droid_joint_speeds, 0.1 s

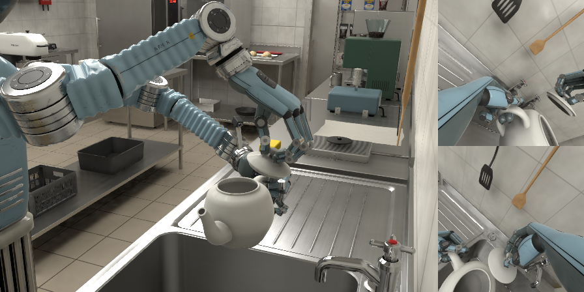R joints 99 13 -48 53 55 -85 48, 632 151 1202, -23 5 -97, 96 18 -22, 12, tips 16 73 126, 25 101 127, 7 101 126, -11 96 122, -28 98 106. L joints 42 77 -60 82 15 32 159, 597 254 1074, -3 -100 -3, -98 2 21, 0, tips 46 -94 117, 17 -57 101, 5 -59 95, -9 -58 60, -30 -107 107. Torso joints 452. Camera 831 -616 1456, -35 88 -30, 93 38 2

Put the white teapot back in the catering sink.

[-0.24, 0.20, -0.15, 1.08, -0.37, -0.24, 0.76, 1.00, 0.000, 0.000, 0.000, 0.000, 0.000, 0.000, 0.000, 0.000, 0.000, 0.000, 0.000, 0.000, 0.000, 0.000, 0.000, 0.00, 0.00, 0.00, -0.01, 0.00, 0.00, 0.00, 1.00, 0.000, 0.000, 0.000, 0.000, 0.000, 0.000, 0.000, 0.000, 0.000, 0.000, 0.000, 0.000, 0.000, 0.000, 0.000, 0.000]
